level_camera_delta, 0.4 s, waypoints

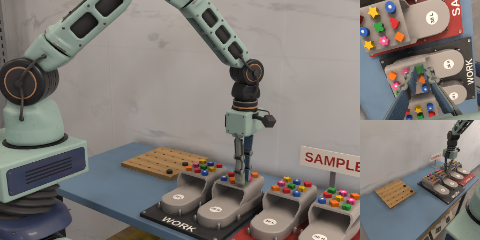R 166 421 1030, 0 100 0, -60 -1 -80, 17. Base. Camera 536, 0 25 97, 100 1 0

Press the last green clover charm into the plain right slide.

R500514500500500500491 B500500500
